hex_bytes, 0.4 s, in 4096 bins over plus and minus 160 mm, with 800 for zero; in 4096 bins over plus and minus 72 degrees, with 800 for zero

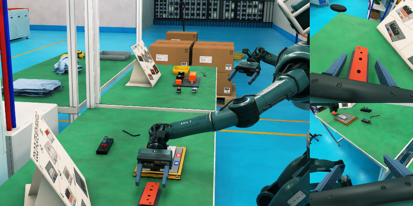R 441 434 2096, -57 57 -59, -72 0 69, 110. L -3 578 1200, -13 46 -88, -99 1 15, 72. Base. Camera 626, 0 26 97, 100 -2 0

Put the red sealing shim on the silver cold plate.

8008008008008008000007657FB8C180080080057A800800800
